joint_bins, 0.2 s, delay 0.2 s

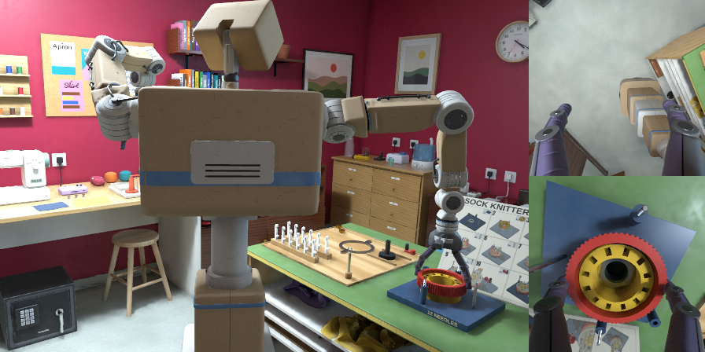R joints 51 109 -119 98 -23 4 33, 24 -629 857, 0 -1 -100, 70 71 -1, 126, tips 0 -74 146, 0 71 147. L joints 129 20 -126 72 -83 40 -137, 453 279 1185, 0 0 -100, 0 -100 0, 126, tips 0 75 146, 0 -74 147. Torso joints 596. Base. Camera -1109 48 1380, 97 -12 -19, -12 -99 2

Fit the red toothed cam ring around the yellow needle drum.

128 125 125 126 131 128 129 230 128 128 128 128 128 128 128 128 128 128 128 128 128 255 128 128 128 128 128 128 128 128 128 128
